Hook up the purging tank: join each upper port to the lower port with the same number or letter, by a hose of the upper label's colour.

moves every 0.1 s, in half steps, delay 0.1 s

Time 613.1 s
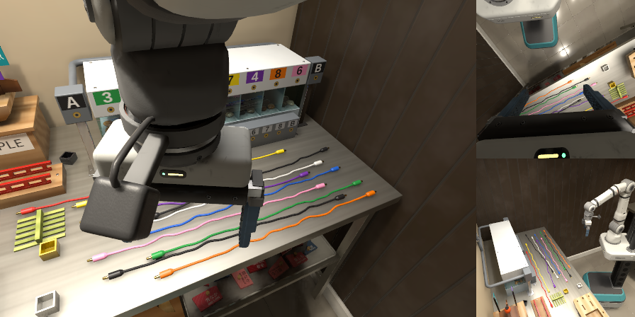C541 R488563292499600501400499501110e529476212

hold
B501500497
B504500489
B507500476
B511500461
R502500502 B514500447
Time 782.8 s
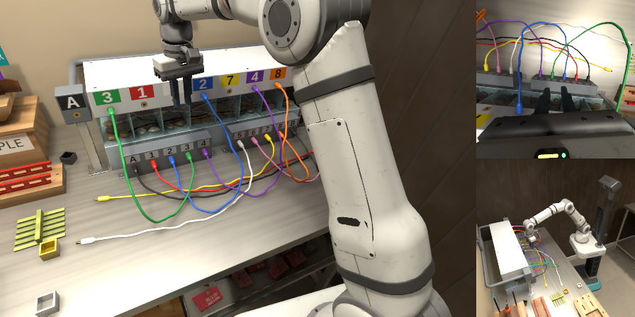C541 R465591406501600499422500438021e520517334

R426500404500464502500
R426500406500464500500
R426500406498464500500
R426500408498462502500
R428502408500462502500
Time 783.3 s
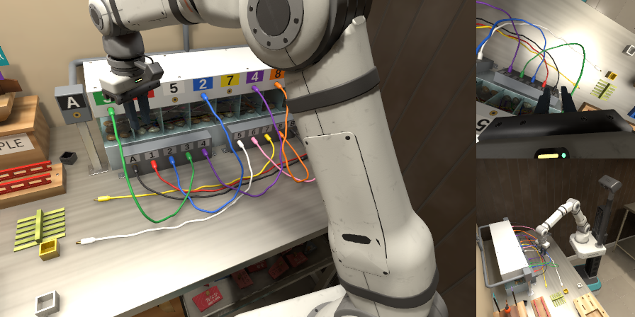C541 R445591380501600499447500415021e514512321

R426504406500462502500
R426510408500462502500
R430526412500462500500
R434544416500462500500
R442568427498464502500
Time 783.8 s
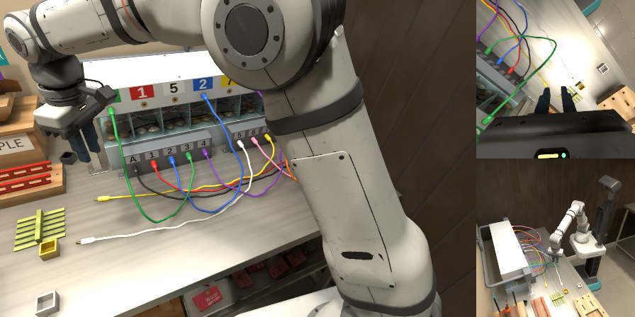C541 R426595354501600500481501402021e506513312

R455590443498466502500
R469606463500468502500
R481616476500468502500
R492618488500472502500
R498612496500476502500
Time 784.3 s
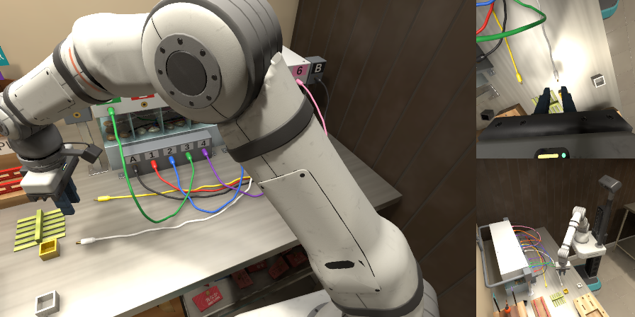C541 R416619342500600500510500400021e495520309

R500596500500480500500
R500578500500486500500
R500554500500492502500
R502534500
R502516500
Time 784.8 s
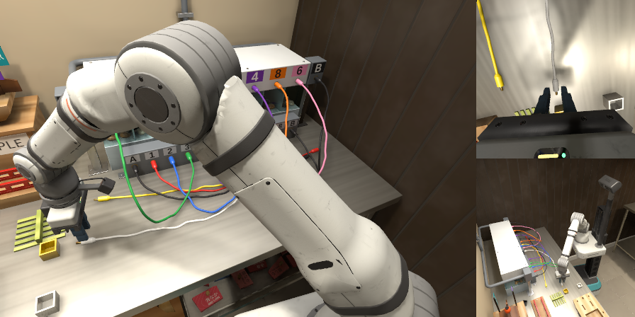C541 R416644342499600500526501403021e486529313

R500504500500500500500
hold
hold
R500514500
R502528500
R502532500
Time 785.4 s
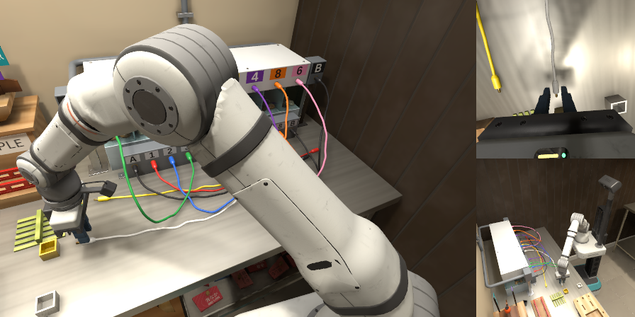C541 R416646342499600500526501403021e485530313

R500526502
R500518500
R500510500500500500479
hold
R500500500
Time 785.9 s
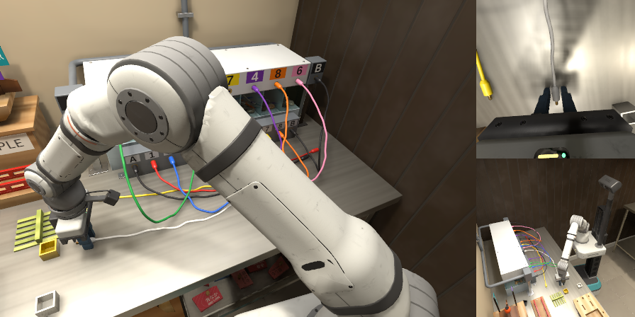C541 R416653342499600500526500403021e483533314

hold
hold
hold
R502498498
R512490494
R528478489500502500500
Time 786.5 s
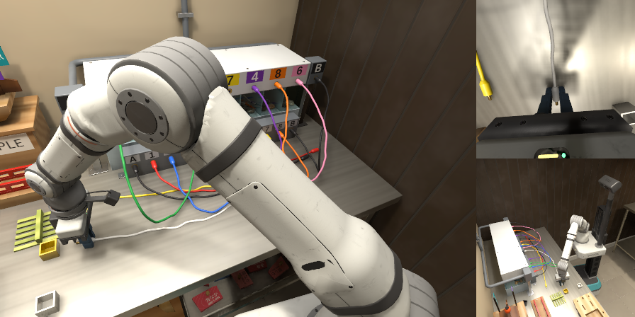C541 R417653342499600500526501403013e483533314

R555470479500508500500
R581466468500512500500
R601466457500518500500
R613470455500522498500
R619474467498524498500
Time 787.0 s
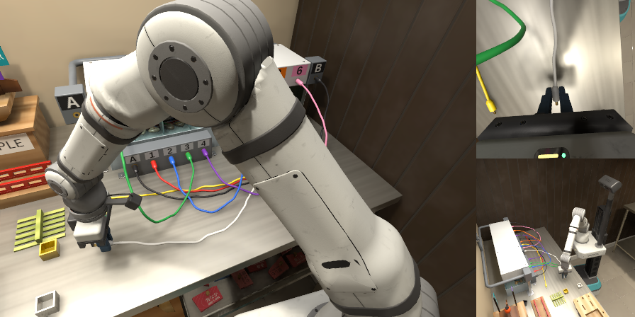C541 R433645335498600501517501401013e495520309

R622474483498524498500
R622474501500526498500
R620474515500530498500
R619474529500530498500
R615474541500530500500
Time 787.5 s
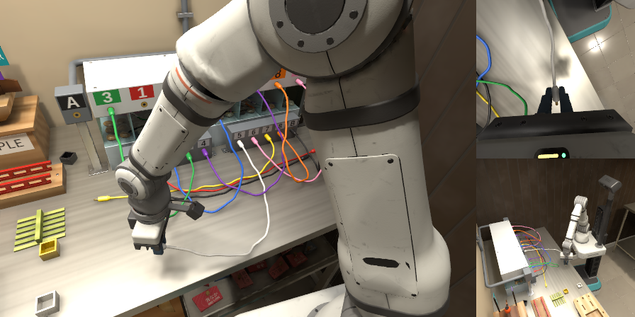C541 R466638333499600500493500400013e517505305

R613476549500532500500
R609474553500532498500
R604470561500532498500
R592464572502534498500
R570454586500534498500
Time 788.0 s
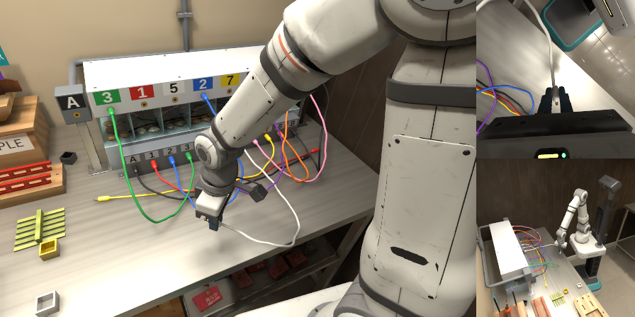C541 R493632345498600500467499406013e537499304

R541442599500532498500
R501436602500532498500
R465436599502532498500
R438440592502532498500
R426442584500530500500
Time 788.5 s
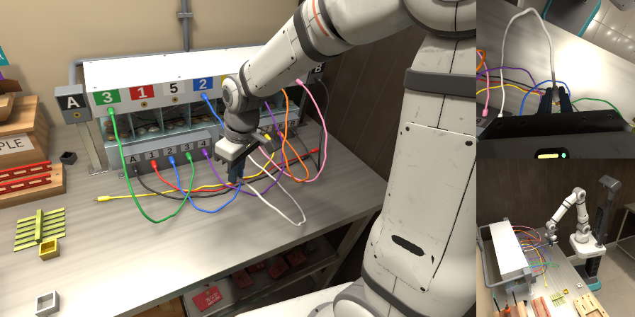C541 R502616371499600501437500422013e541499308

R420446580500530500500
R418448582502528500500
R418456586502526502500
R420464590500524502500
R426476594500522500500
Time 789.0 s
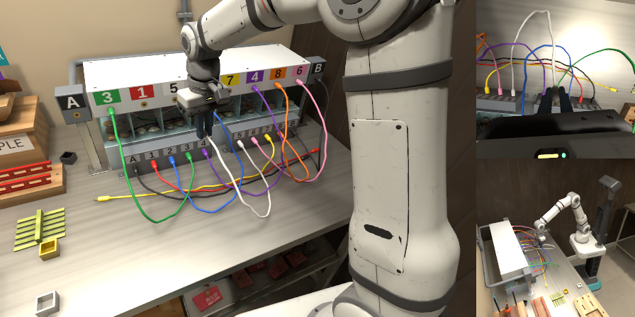C541 R481601394499600501418500442013e530506322

R432488594502520500500
R446502583502516502500
R460510569502512502500
R475512551
R485510534
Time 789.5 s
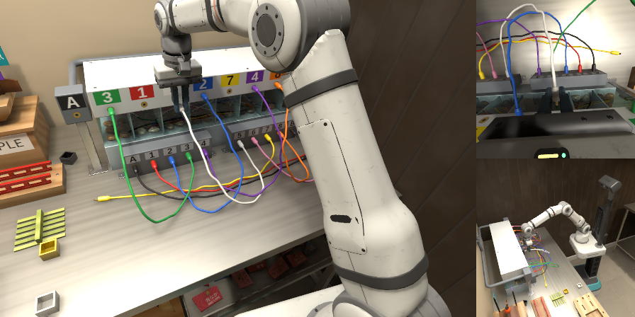C541 R464599416499600501410500457013e517522340

R494504516
hold
hold
hold
R498500504498502500500
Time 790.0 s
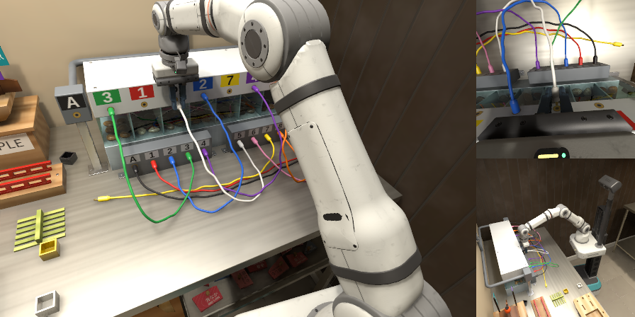C541 R462601421499600501410500457013e515526344

R494500508
R494500512
R494498514
R492498518
R491500520
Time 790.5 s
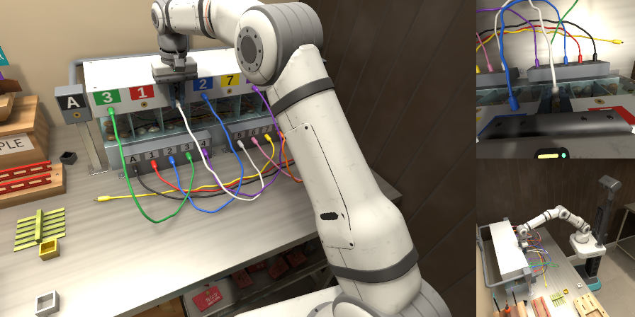C541 R461601423499600501409499458013e513529346

R489500524500500500500
R489500526
R487500528
R487502528
R487502526
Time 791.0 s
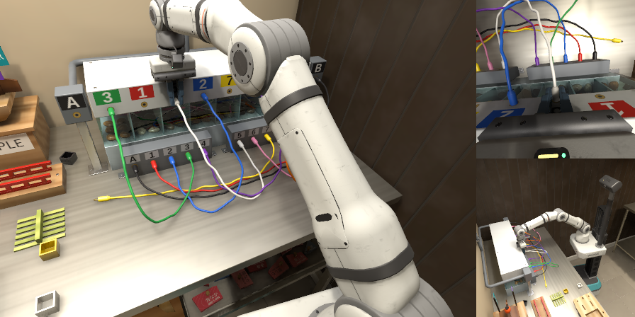C541 R460600425501600498409499458013e511535350

hold
R494502512
R500500498
R502500496
hold
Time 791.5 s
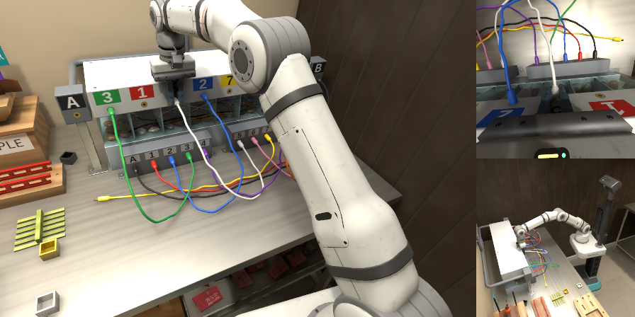C541 R460601426500600499409499458013e512533349

hold
R502500496500500500510
R502500496500500500508
hold
hold
R500496498
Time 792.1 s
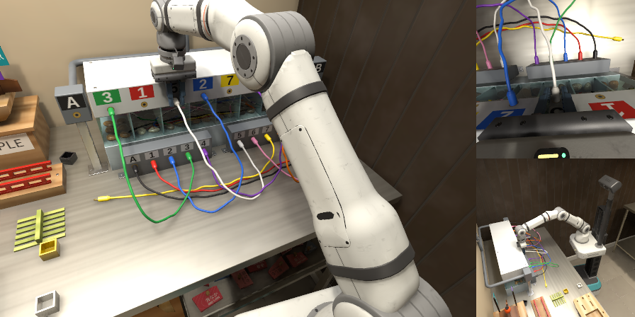C541 R460601425499600500409499458021e512532348

R506484492498502498500
R520470483496502498500
R550462483496510498500
R582460486498518500500
R608468497500528500500
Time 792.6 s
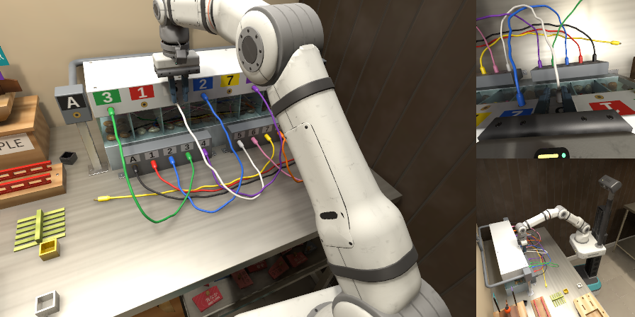C541 R465596423500600498408499461021e515528346

R620480507500534500500
R624492515500538500500
R623498519502540498500
R621498519502542498500
R619500521500544500500
